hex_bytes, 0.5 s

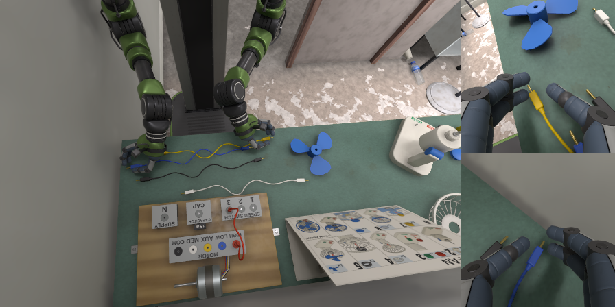R -289 725 211, -70 61 -38, -67 -35 66, 20, tips 0 -19 145, 12 19 147, -12 18 147. L 182 722 324, 77 64 -2, -29 31 -91, 20, tips 0 19 146, 12 -18 147, -12 -18 147. Base. Camera 776, 6 94 34, 100 -6 0

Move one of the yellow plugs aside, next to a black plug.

7F780E8047ED80B7E3D6F8008008008008008008008008007CF7D083A811855873D6B800800800800800800800800800800800800
